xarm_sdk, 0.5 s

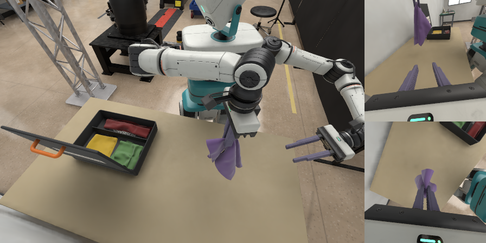R 497 -73 337, 0 1 -100, -100 0 0, 9. L 492 228 175, 0 -91 -41, -100 0 0, 48. Base. Camera 746 -230 780, -61 4 -79, 10 99 -2
right.set_servo_cartesian([497.1, -72.9, 337.0, 179.9, 0.3, -89.8])
right.set_gripper_position(59)
left.set_servo_cartesian([492.5, 228.4, 174.8, 179.9, -65.5, -89.7])
left.set_gripper_position(321)
base.move(0.0, 0.0, 0.0)

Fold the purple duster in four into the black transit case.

right.set_servo_cartesian([496.5, -71.9, 341.9, 179.9, 0.3, -81.8])
right.set_gripper_position(42)
left.set_servo_cartesian([491.5, 220.5, 176.0, 179.3, -67.2, -88.4])
left.set_gripper_position(366)
